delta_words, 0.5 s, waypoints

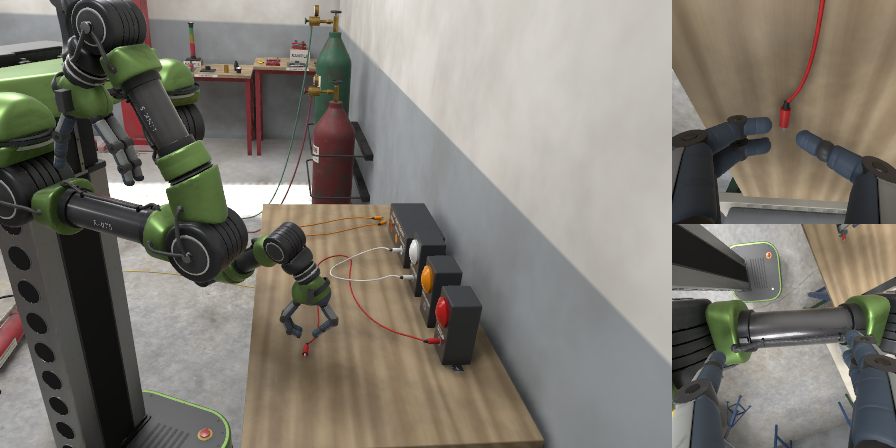R -382 304 787, 0 100 0, 95 0 -32, 126, tips 0 -75 146, 12 74 147, -12 74 147. L -33 769 951, -6 98 -19, 100 5 -6, 23, tips 0 20 130, 12 -20 131, -12 -20 130. Base. Camera 1614, 2 44 90, 100 -5 0

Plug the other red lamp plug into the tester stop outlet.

R right 0 L left 2 down 43 near 1 cw 1 open 1t500501500i500500500m500500500 B500500500
